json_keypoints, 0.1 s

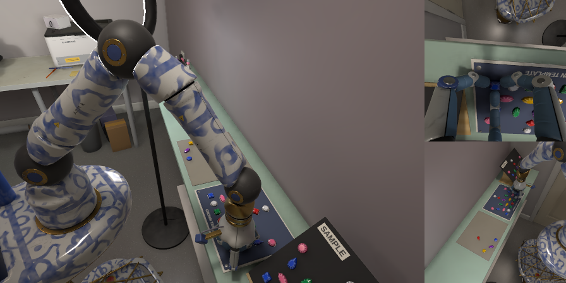R 324 -359 846, -1 0 -100, 77 64 0, 21, tips 0 -19 132, 16 9 132, -16 9 132. Base. Camera 43 -568 1467, 55 58 -60, 73 -68 1
{"arm": {"points": [324.4, -359.4, 965.7, 307.6, -372.2, 845.8, 339.4, -345.9, 845.7], "thumb": [0.0, -18.9, 132.3], "index": [16.3, 8.8, 132.2], "middle": [-16.4, 8.6, 132.0]}, "base": [0.0, 0.0, 0.000]}

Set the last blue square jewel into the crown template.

{"arm": {"points": [324.4, -359.4, 967.2, 307.3, -372.5, 847.2, 339.8, -345.6, 847.1], "thumb": [0.0, -18.7, 132.3], "index": [16.8, 8.9, 132.1], "middle": [-17.0, 8.6, 132.1]}, "base": [0.1, 0.0, 0.000]}
